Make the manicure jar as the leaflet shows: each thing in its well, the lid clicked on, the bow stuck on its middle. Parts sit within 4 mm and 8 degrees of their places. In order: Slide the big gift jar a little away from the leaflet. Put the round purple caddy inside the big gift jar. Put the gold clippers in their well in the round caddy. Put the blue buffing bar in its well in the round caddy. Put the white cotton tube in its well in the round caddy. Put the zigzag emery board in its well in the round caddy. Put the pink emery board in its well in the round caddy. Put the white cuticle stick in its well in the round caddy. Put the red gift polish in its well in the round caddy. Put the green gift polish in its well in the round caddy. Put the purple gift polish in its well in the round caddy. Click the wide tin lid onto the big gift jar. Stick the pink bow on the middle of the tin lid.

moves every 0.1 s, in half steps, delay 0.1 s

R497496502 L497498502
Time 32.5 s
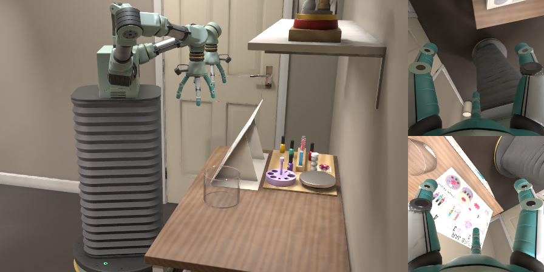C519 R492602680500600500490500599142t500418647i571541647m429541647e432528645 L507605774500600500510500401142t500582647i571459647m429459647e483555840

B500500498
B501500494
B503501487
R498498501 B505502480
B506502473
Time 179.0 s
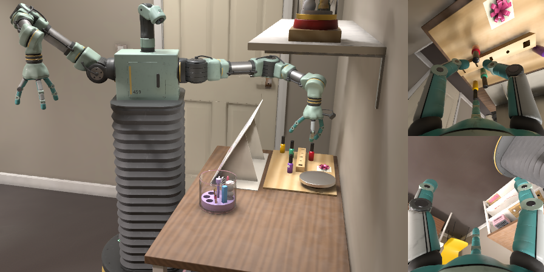C519 R341602658500600500600500501142t500418647i571541647m429541647e312528720 L619655716500600500483500401083t500523647i519488647m411449635e576585770

L497512502
L497526502
L498536501
L498532501
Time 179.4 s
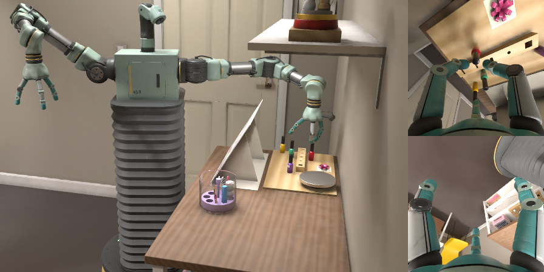C519 R341602658500600500600500501142t500418647i571541647m429541647e312528720 L619658716500600500483500402083t500523647i519488647m411449635e576586769

L498522501
hold
hold
hold
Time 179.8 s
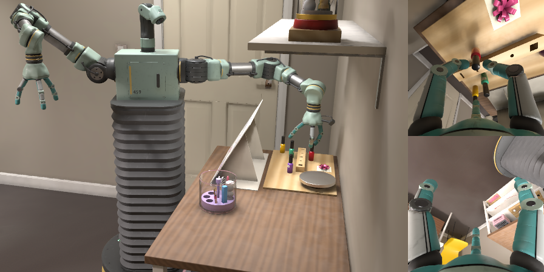C519 R341602658500600500600500501142t500418647i571541647m429541647e312528720 L619662716500600500483500402083t500523647i519488647m411449635e576587769

Lt500493500i494504500
hold
Lt500494500
hold
Lt500498500i497502500
Lt500497499i496503499
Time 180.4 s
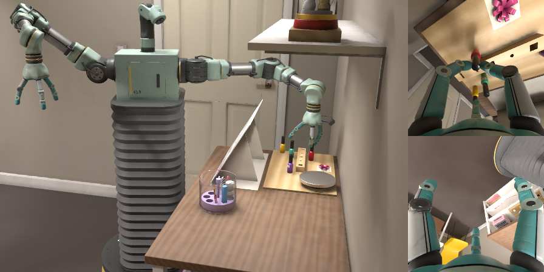C519 R341602658500600500600500501142t500418647i571541647m429541647e312528720 L619662716500600500483500402075t500516647i515491647m411449635e576587769

Lt500496499i495504499
Lt500495499i495505498
Lt500495498i495505497
Li495506496
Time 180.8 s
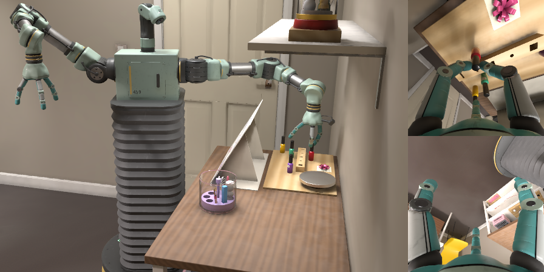C519 R341602658500600500600500501142t500418647i571541647m429541647e312528720 L619662716500600500483500402073t500515647i513491648m411449635e576587769

hold
hold
hold
L498472501
L498442501
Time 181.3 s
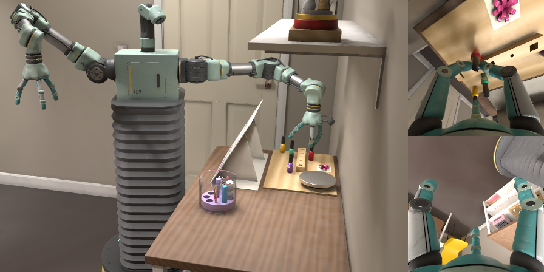C519 R341602658500600500600500501142t500418647i571541647m429541647e312528720 L619662716500600500483500402073t500515647i513491647m411449635e576587769

L498404501e496470508
L497380502e496464508
L494364495e500458497
L488368481
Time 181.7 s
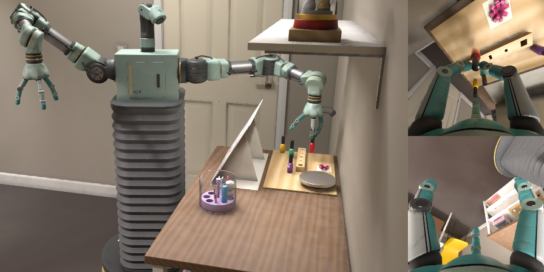C519 R341602658500600500600500501142t500418647i571541647m429541647e312527720 L619646716500600500483500402073t500515647i513491647m411449635e575581771

L473400445
L458438409
L446472380
L441490371e525514410
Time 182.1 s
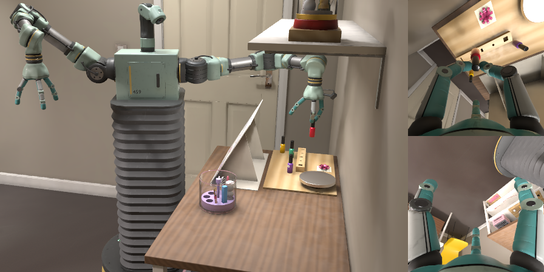C519 R341602658500600500600500501142t500418647i571541647m429541647e312528720 L614630706500600500483500402073t500515647i513491647m411449635e577576763

L440496370e523522402
L440498370
L438496371
L438496371
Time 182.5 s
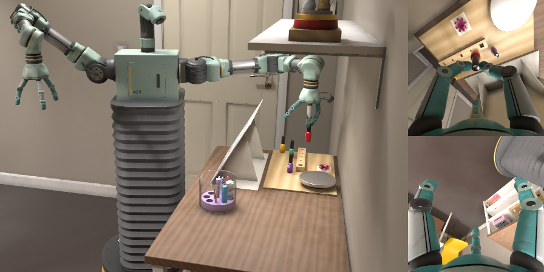C519 R341602657500600500600500501142t500418647i571541647m429541647e312528720 L605630683500600500483500402073t500515647i513491647m411449635e581580746

L438496371
L438498371
L437498372
L435496373e480520372
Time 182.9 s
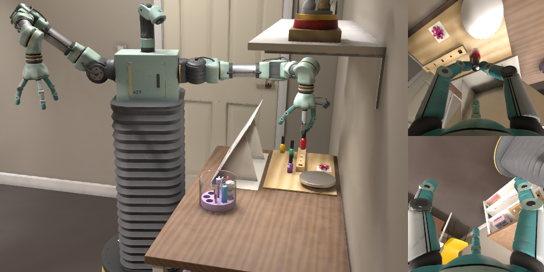C519 R341602658500600500600500501142t500418647i571541647m429541647e312528720 L595630661500600500483500402073t500515647i513491647m411449635e581585726

L431494374e471516371
L428494376e464508374
L421496381e458504376
L415496386e452498385
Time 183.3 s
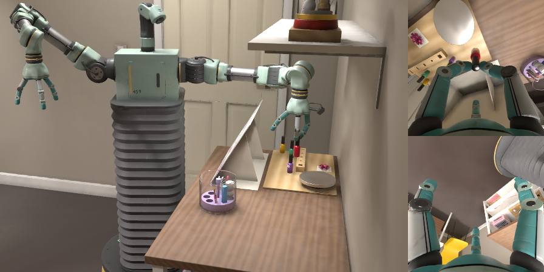C519 R341602658500600500600500501142t500418647i571541647m429541647e311528720 L584630639500600500483500402073t500515647i513491647m411449635e575587705

L407496392e447494389
L399496398e444490397
L391496410e442490405
L382496422
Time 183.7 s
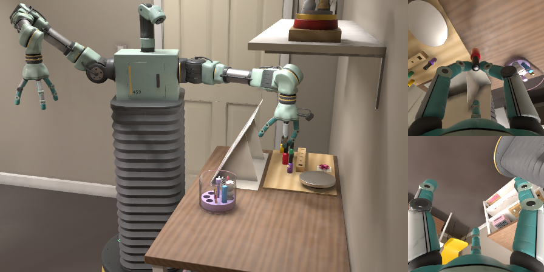C519 R341602657500600500600500501142t500418647i571541647m429541647e311527720 L568630620500600501483501402073t500515647i513491647m411449635e566585687

L372496442
L364496461
L359496484e464502457
L356496503e469502466
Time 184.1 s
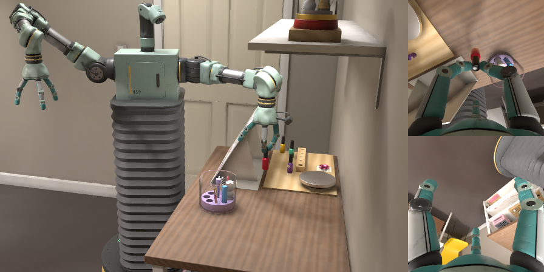C519 R341602657500600500600500501142t500418647i571541647m429541647e311528720 L547630610500600500483500402073t500515647i513491647m411449635e559585677

L355498515
L357498521
L363498522
L375500521
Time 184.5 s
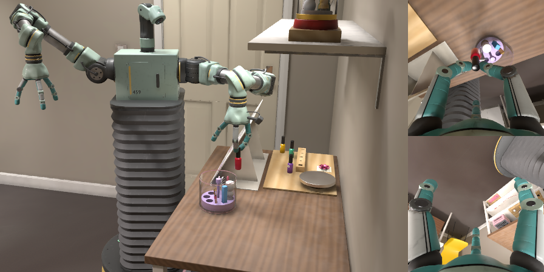C519 R341602658500600500600500501142t500418647i571541647m429541647e311528720 L522630612501600500483500402073t500515647i513491647m411449635e554586672

L401508516
L433518511
L468516507
hold
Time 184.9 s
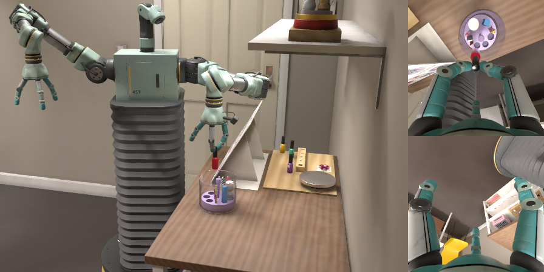C519 R341602657500600500600500501142t500418647i571541647m429541647e311528720 L506632614501600500483500402073t500515647i513491647m411449635e549589668

L500502503
hold
L500498503
hold
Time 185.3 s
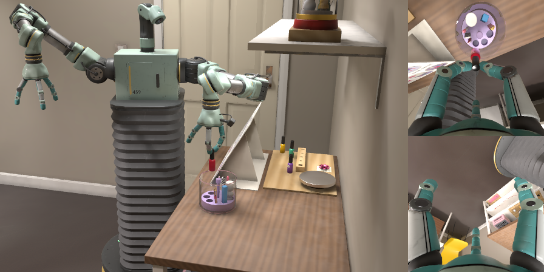C519 R341602658500600500600500501142t500418647i571541647m429541647e311528720 L505633614500600500483500402073t500515647i513491647m411449635e549589668

hold
hold
L502498503
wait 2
L501522504
L500548503498500501500
L500582503e498564507
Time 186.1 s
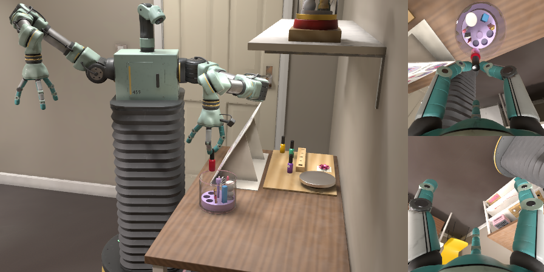C519 R341602658500600500600500501142t500418647i571541647m429541647e311528720 L505635614500600500483500402073t500515647i513491647m411449635e549592668

L501598502
L501594502
L501574502
L500544503
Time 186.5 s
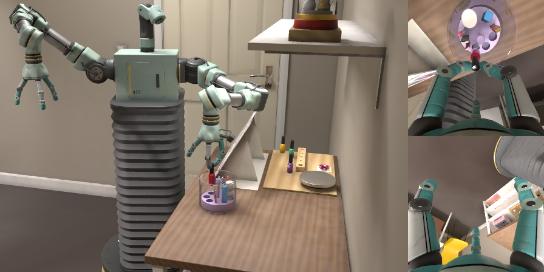C519 R341602657500600500600500501142t500418647i571541647m429541647e311528720 L505651614500600500483500402073t500515647i513491647m411449635e549602670

hold
hold
hold
hold
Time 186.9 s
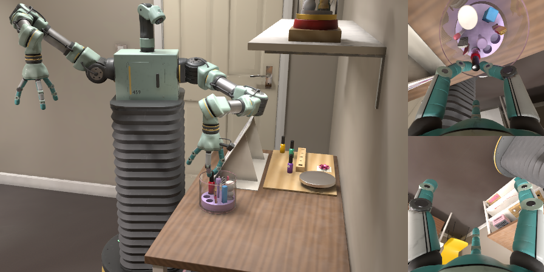C519 R341602658500600500600500501142t500418647i571541647m429541647e311528720 L505655614500600499483499402073t500515647i513491647m411449635e548604670

hold
L501498502
L501500502
L501504502
L500508503
L500508503
L500508503
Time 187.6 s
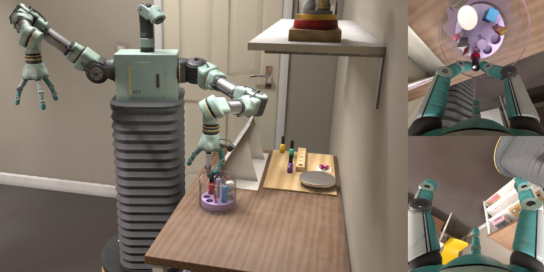C519 R341602658500600500600500501142t500418647i571541647m429541647e311528720 L505656614500600499483499402073t500515647i513491647m411449635e548605670

L501508502
L501510502
L501510502
L500510503
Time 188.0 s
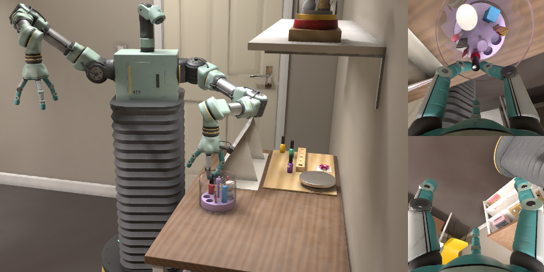C519 R341602658500600500600500501142t500418647i571541647m429541647e311528720 L505658614500600499483499402073t500515647i513491647m411449635e548606671

L501510504
L501510504
hold
L502504506501500502500
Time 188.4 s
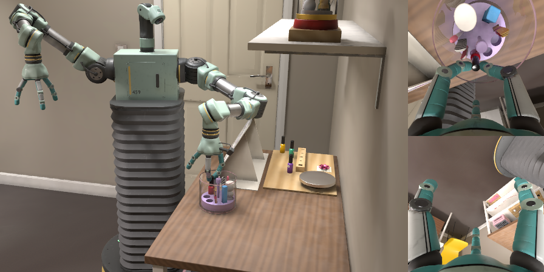C519 R340602657500600500600500501142t500418647i571541647m429541647e311528720 L505659614500600499483499402073t500515647i513491647m411449635e548606671

hold
hold
hold
Lt500509499i503498500
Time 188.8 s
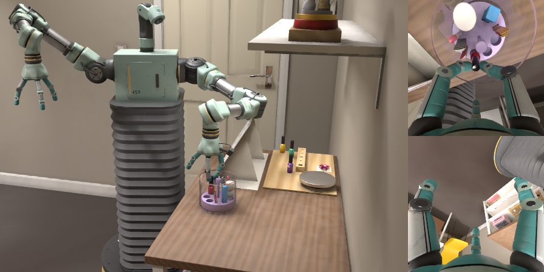C519 R340602657500600500600500501142t500418647i571541647m429541647e311528720 L505659614499600499483499402073t500515647i513491647m411449635e548607671

Lt500508498i504497500
L504504505t500508497i506497500
Lt500506500i502499501
Lt500503502i500501500
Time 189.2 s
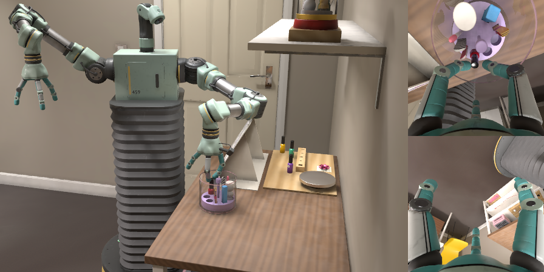C519 R340602657500600500600500501142t500418647i571541647m429541647e311528720 L505659614499600499483499402082t500524644i517489647m411449635e548607671

Lt500500502
hold
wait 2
L502484506
L506462505
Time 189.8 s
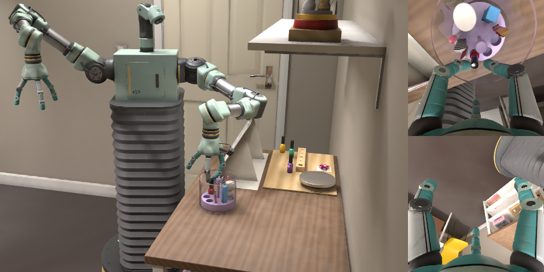C519 R340602657500600500600500501142t500418647i571541647m429541647e311528720 L505659614499600499483499402082t500525646i517490647m411449635e548606671

L525434503
L550422502
L585438503500496500500
L615464502500492500500
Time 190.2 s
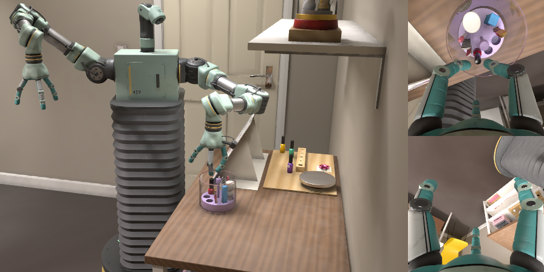C519 R341602658500600500600500501142t500418647i571541647m429541647e312528720 L510649614499600499483499401082t500525646i517490647m411449635e552599672

L635484502500482500500
L642494502500474500500e540492542
L645498502500468500500e534496537
L644498503502464499500
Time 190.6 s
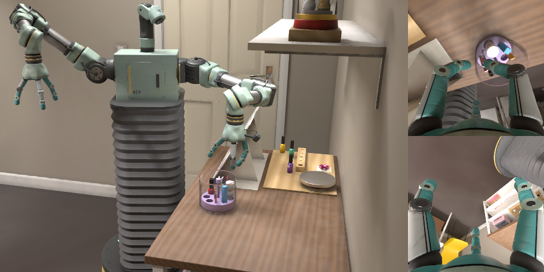C519 R341602658500600500600500501142t500418647i571541647m429541647e311528720 L532646614499600500493499400082t500525646i517490647m411449635e560596680

L643498509502460499500
L641496516500456500500
L637498531499454498500
L632498550499452498500
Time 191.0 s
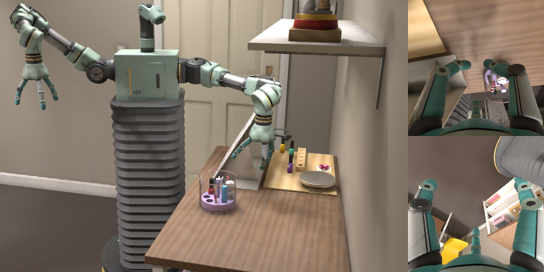C519 R341602657500600500600500501142t500418647i571541647m429541647e312528720 L556647615499600500517500401082t500525646i517490647m411449635e565595686

L617498574500452497500
L603498595502454499500
L582496613502456499500
L562496626500456500500
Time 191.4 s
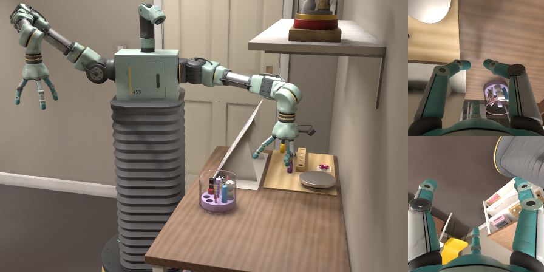C519 R341602658500600500600500501142t500418647i571541647m429541647e312528720 L576647628499600500543501410082t500525646i517490647m411449635e573594700

L545496637500458500500
L534496640500462500500
L528496642502468499500
L524496643502474499500
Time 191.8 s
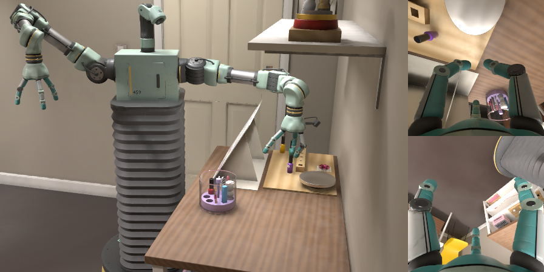C519 R341602658500600500600500501142t500418647i571541647m429541647e312528720 L585647650500600500564500423082t500525646i517490647m411449635e580589724

L524496643500482500500
L524496643
L524496643
L524498643501500502500
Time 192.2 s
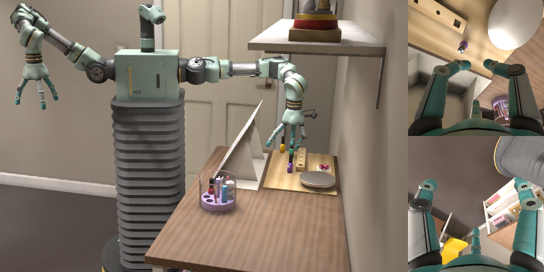C519 R341602658500600500600500501142t500418647i571541647m429541647e312528720 L589647674500600500571500430082t500525646i517490647m411449635e581576746

L524498643
L523498641
L523496641e462456605
L524498640e458466600
